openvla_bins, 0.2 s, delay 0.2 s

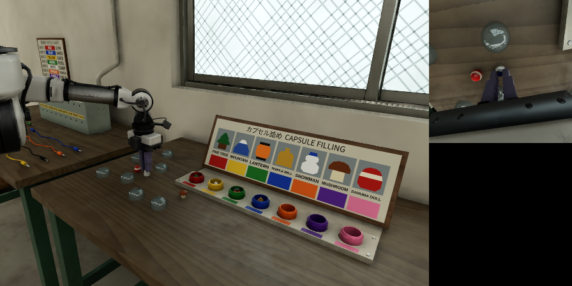R -226 80 924, -2 94 34, 80 22 -56, 10. Base. Camera 416, 2 -94 -33

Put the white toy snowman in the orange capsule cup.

128 121 126 128 128 128 19 128 128 128
